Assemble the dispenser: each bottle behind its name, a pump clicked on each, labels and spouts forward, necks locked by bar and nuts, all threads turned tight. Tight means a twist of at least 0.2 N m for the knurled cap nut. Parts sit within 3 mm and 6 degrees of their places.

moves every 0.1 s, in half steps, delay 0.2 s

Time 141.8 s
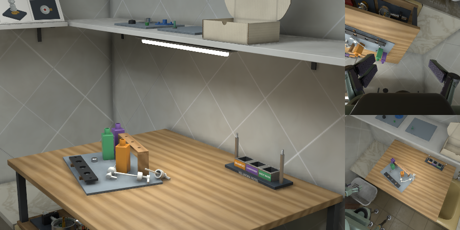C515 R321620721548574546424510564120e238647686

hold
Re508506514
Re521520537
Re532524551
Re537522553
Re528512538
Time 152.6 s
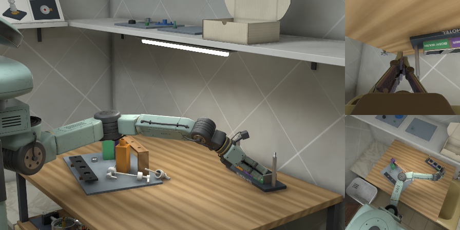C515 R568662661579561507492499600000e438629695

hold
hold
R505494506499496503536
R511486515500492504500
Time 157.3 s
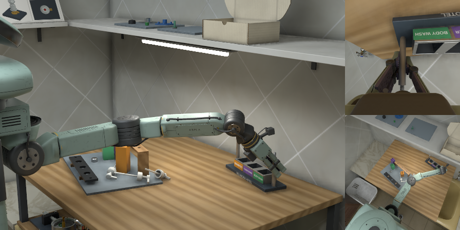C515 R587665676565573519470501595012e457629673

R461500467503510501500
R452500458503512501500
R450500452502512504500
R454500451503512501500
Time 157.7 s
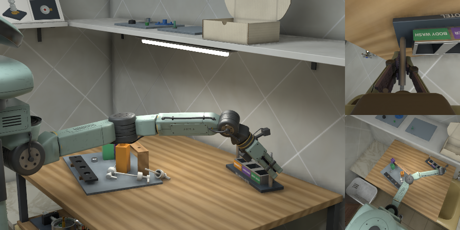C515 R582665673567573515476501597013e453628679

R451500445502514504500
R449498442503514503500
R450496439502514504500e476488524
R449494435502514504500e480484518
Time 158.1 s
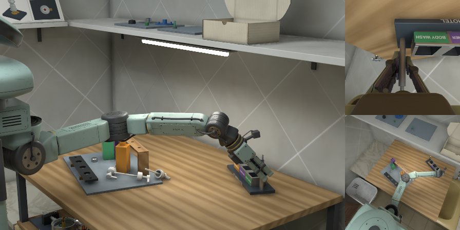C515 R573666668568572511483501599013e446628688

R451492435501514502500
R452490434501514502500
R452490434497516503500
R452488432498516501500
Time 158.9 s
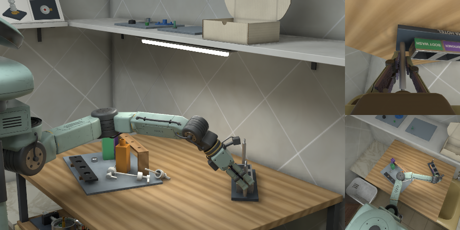C515 R554667652568573502498499600014e436628697

R453486440499512498500
R453486440497512499500
R454486442496512500500
R463486451496510502500
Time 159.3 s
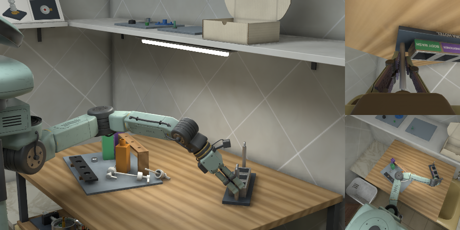C515 R546667645568573498504499600014e432627699

R476486461497508499500
R484486470
hold
hold
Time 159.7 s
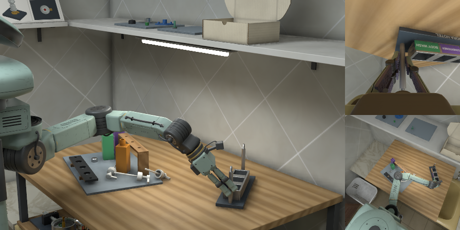C515 R541667640568573496508499600014e430627701

hold
hold
hold
R499498498500500500500
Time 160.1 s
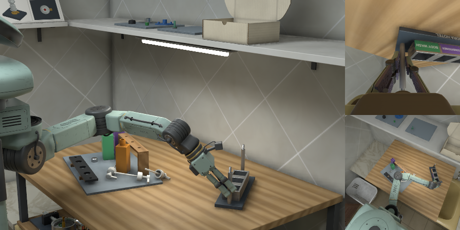C515 R540667638567574495509499600013e430627701

hold
hold
R499498498
R499498498500500500514
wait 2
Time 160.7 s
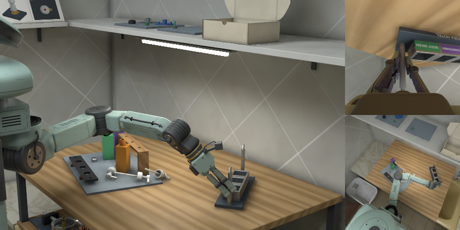C515 R540667638567574495509499600013e430627701

hold
hold
R495490498499502498500
R487478495
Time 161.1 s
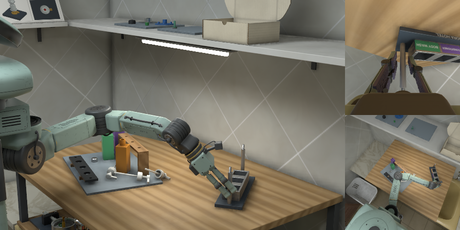C515 R540666638567574495509499600028e430627701

R476466500498502501500
R467458510498500501508
R459446521499492503500
R457438531498482505500
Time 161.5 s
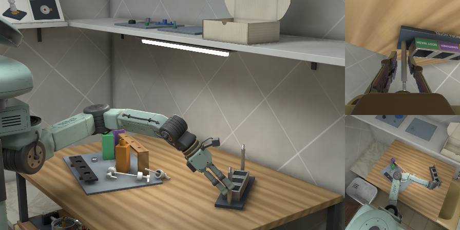C515 R537662638568573494510500600028e428625702

R473438547495470509500
R495448566496458511500e496448491
R521466585496448511500e513452481
R542480602496442511500e530462473
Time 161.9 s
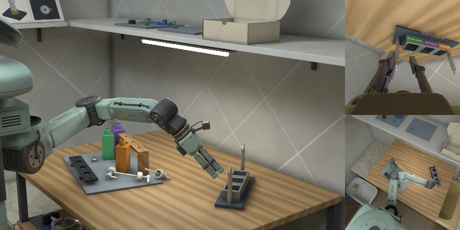C515 R529650645566575500497502600036e422618704

R552490610496438511500
R554496610498438510500
R558504603501440506500
R562514597502442504500
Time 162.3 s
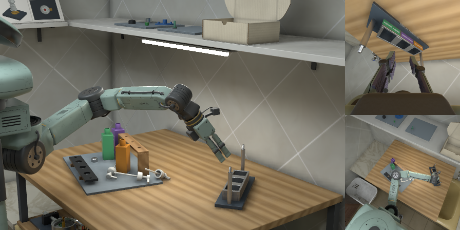C515 R536645665555581522458503591036e427610699

R565526585502444504500e574506436
R564538570503448501500
R554536550506460499500
R535530528505476498500
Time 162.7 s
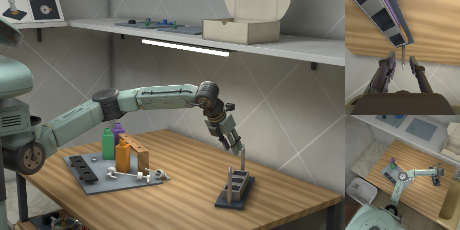C515 R549648686537583541424501565036e441610688

R518516516504488498500
hold
hold
hold
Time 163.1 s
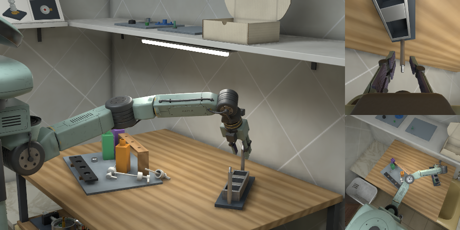C515 R557653693527582550412500547036e452614677

hold
R503508503
R505514506
R508526514
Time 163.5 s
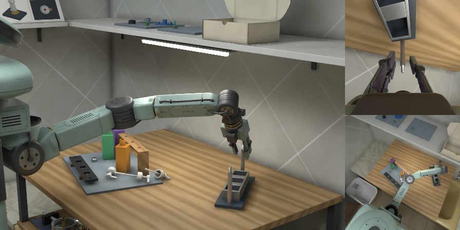C515 R557653693527582550412500547036e452614677

R512534521
R513538525
R513536523
R508528518
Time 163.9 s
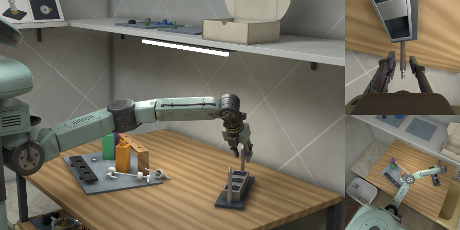C515 R559658696527582550412500547036e453617676

R505518511
hold
hold
hold
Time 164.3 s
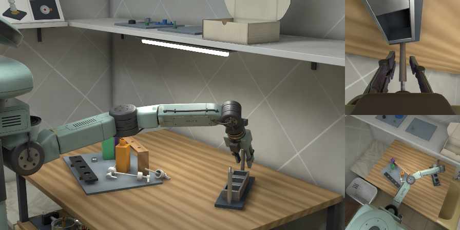C515 R561664700527582550412500547036e454621676

R500500500500500500464
hold
hold
hold
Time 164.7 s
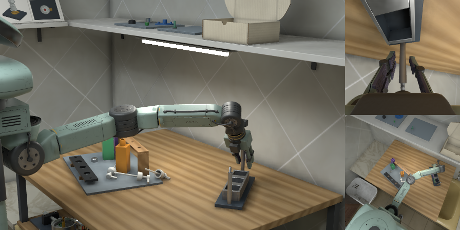C515 R561665700527582550412500547032e454621676

hold
hold
hold
hold
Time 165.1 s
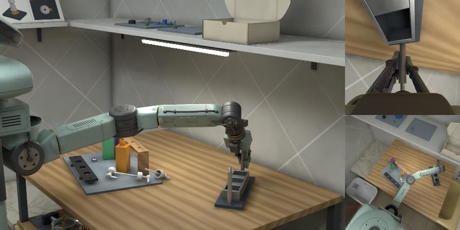C515 R561665700527582550412500547013e454621676

hold
hold
hold
hold
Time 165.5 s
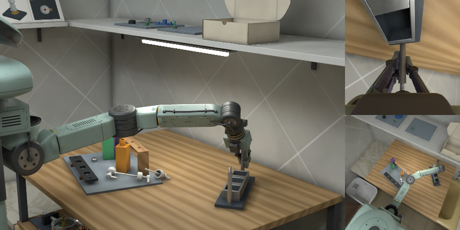C515 R561665700528582550412501547012e454621676

R494498501502498504500
R484498503502496504500
R466498507502490504500e483488521
R449500508502488504500e473486532
R438498508502486504500e464484538
R435498507500486504500
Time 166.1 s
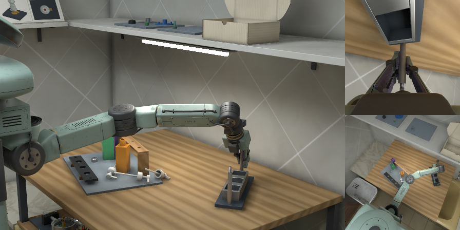C515 R559665701527582551411502545012e452620679

R434498504501486506500
R435498501500488504500
R434496499500488504500
R434496495500488504500
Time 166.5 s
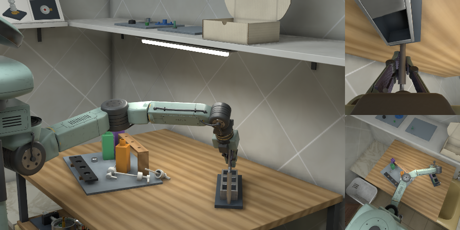C515 R547665703522581554406502535013e445618686

R435494492498486505500
R438494489498486505500
R439492486500488504500
R437492482500488504500e473484519
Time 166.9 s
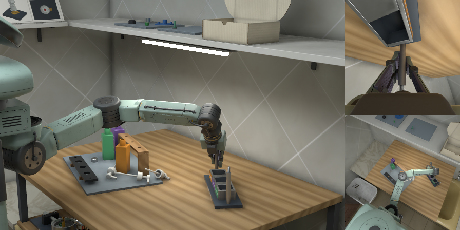C515 R535666703516581556403502525013e438617693

R441492481500486504500e475484513
R442492478500486504500e479488512
R441492476500486504500e481490511
R444492473498486505500e484488507
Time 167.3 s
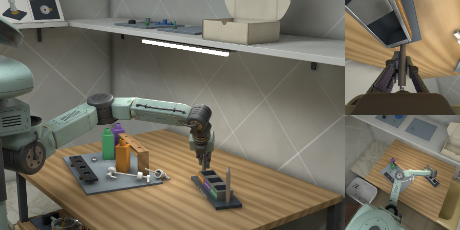C515 R523666700510582557401502515013e432615697

R445492470500486504500e486478504
R447490469498486505500e489464496
R448490468498486505500e490470498
R454492470498488505500e493484499
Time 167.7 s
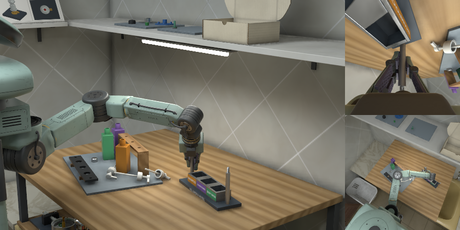C515 R512666696505581558400502506013e428613700

R466490478498490505500
R477490484498494505500
R488490492
hold
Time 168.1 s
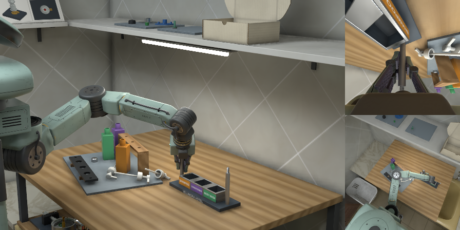C515 R503666690499582558400502496013e425609700

hold
hold
R496490502
hold
hold
R497498499500500500500
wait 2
R498498501
R500500500
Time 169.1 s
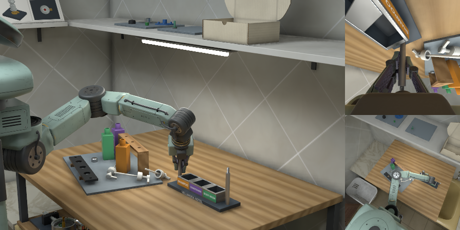C515 R502666689499582558400502495012e425609700

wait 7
R500500500500500500515
hold
hold
hold
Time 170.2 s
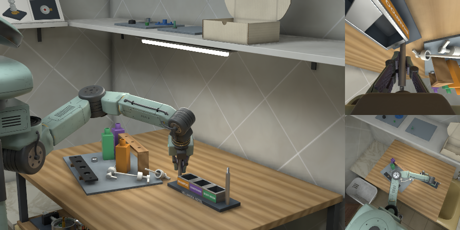C515 R502666689499582558400502495016e425610700

R500498500
R499488494499500503500
R497476488
R499462478
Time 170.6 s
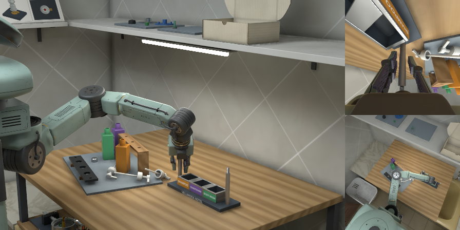C515 R502666689498582557400502495028e425610700

R500448471499498498536
R503428472498484490500
R501412478495468480500e502462484
R498404490492452468500e492460488
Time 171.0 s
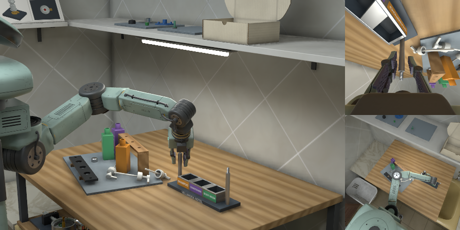C515 R502656684498582557400502493029e426606698

R492408501492440462500e484466494
R484422509491432460500e479474498
R479438512490430463500e476474500
R472456517491426465500e471476504
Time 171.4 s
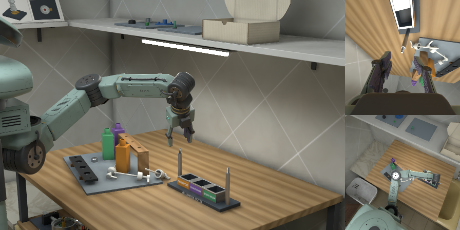C515 R501637683498586551413523457061e425599696

R467474519490426469500e467484510
R462494524489424472500e462496517
R459506525489422472500e458506523
R456512524488424473500e455512527
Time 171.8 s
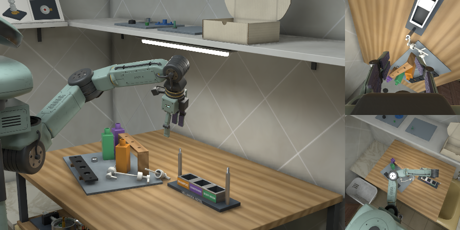C515 R494629686495591542456536418064e419594697

R456512524488426474500e449512528
R455512527488424474500e443512526
R455512527488422473500e439514525
R457512526488424473500e435516525
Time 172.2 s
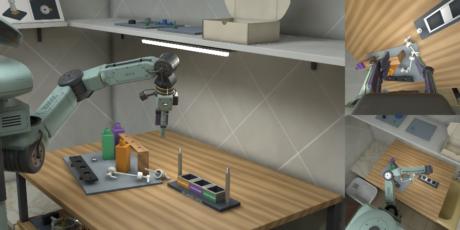C515 R485631692493595531514531406064e409596702

R457512526487424475500e433514522
R457512526487424475500e429514517
R457512526488422473500e423516515
R457512526488422473500e420518512
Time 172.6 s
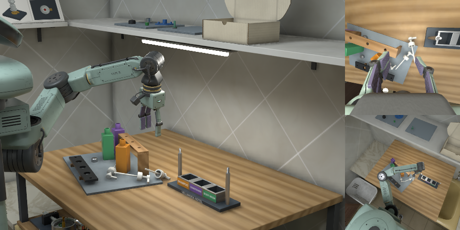C515 R476634697498598518567515428064e395599708

R457512526487424475500e420518508
R455514527485422476500e420518503
R457514526486422478500e423518500
R457518526483422481500e429518497
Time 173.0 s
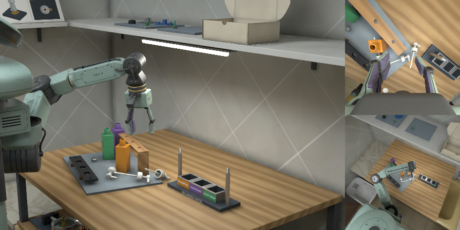C515 R467636703509599511597494475064e378603710

R457520526481424487500e436516494
R457522526478424490500e441514491
R457524526476422491500e442514489
R457524526475424494500e444514488
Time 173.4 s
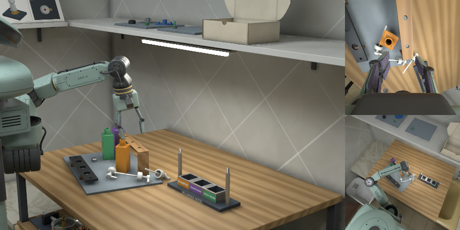C515 R457640709517598506593482533063e362606710

R457526526473422494500e446516487
R459526525473424494500e447516484
R462524524473432494500e451516485
R469518518479448496500
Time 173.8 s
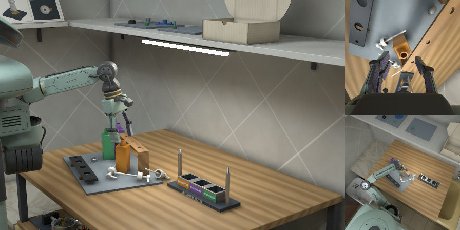C515 R448645714521598498558489581063e350610707

R481510511488468499500
R492506506496482500500
hold
R500500500500500500500
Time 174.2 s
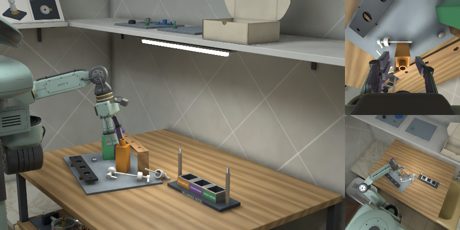C515 R443649718525597493527500596064e342612704

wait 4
R500498500
hold
hold
hold
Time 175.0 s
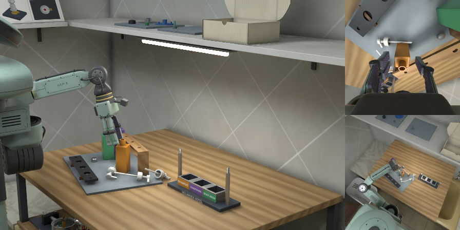C515 R443649718525597493526500596064e342613704

R502506499
R508514499
R514526496
R519536494
R521540493
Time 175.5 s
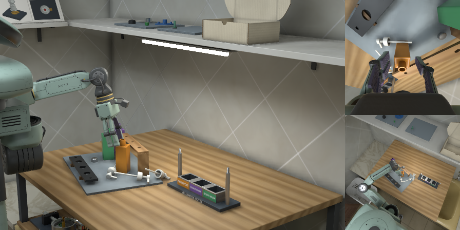C515 R444651717525597493526500596064e342613705

R522540495
R516528497
R510518498e505500502
R504508498
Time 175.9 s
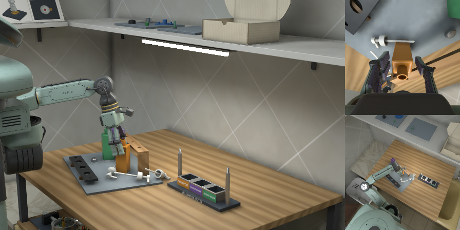C515 R448659716525597493527500596064e345617707

hold
hold
R500500500500500500469
hold
hold
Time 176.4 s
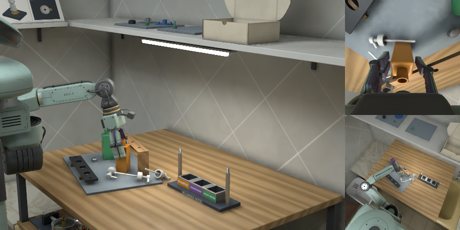C515 R449660716525597493526500596064e345617707

hold
hold
hold
hold
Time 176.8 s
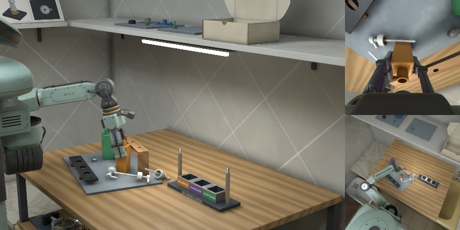C515 R449661716525597493526500596044e345617707

hold
hold
hold
hold
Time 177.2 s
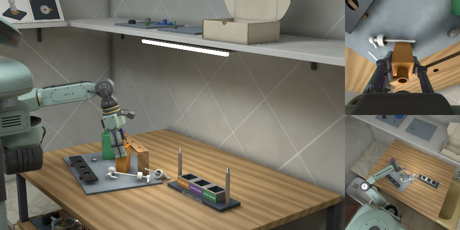C515 R449661716525597493526500596043e345617707

hold
R500490500
R500476500
R499456498500502500500
R497444493500508500500
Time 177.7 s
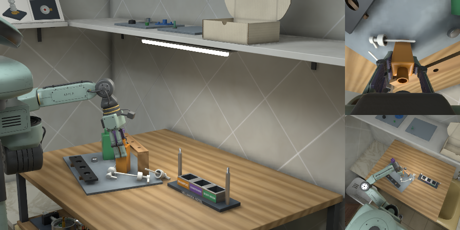C515 R449660716525597493526500596043e345616707

R488442479500526500500
R480450465500546500500
R478460455500558500500e503500501
R480466450498568501500e511504506
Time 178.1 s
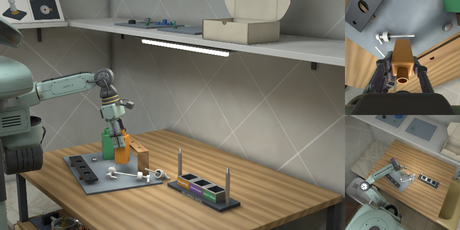C515 R448649714524597491535500594043e346613706

R489474450498572501500e525508513
R500478452498572501500e534492511
R515482456500570500500e544476509
R527486457500570500500e556478512
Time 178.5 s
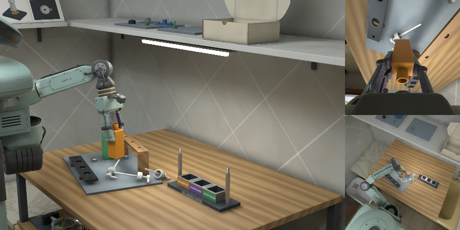C515 R443642704518597481574500568043e348614708

R537492459500572500500e567470512
R547494463500572500500e577476511
R550494464500570500500e590492514
R552498465500568500500e589490508
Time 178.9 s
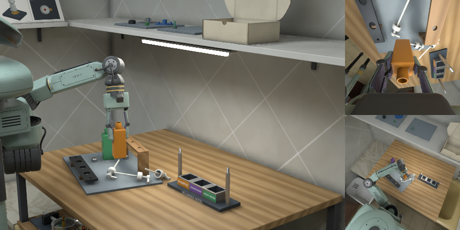C515 R449639695505597475598500521043e360609710

R552498465500568500500e585476499
R552496465499570498500e588484495
R554496465499570498500e590494495
R552498465502570499500e585480484
